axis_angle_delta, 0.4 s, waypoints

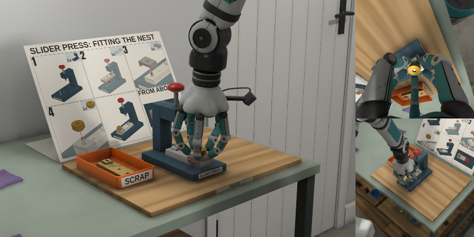R 571 -82 70, 10 -5 -99, 37 93 0, 39, tips 0 -28 146, 26 -9 146, 16 23 146, -16 22 147, -26 -8 146. Base. Camera 120 996 475, 41 -87 -28, -91 -42 -1

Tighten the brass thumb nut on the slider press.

position: 0.0 0.0 0.0; rotation: -0.10 0.05 0.99 49.3; gripper: 3.9; thumb: 0.0 0.1 0.0; index: 0.0 0.0 0.0; middle: -0.1 -0.1 0.0; ring: 0.0 0.0 0.0; little: 0.1 0.1 -0.1
base: 0.0 0.0 0.0
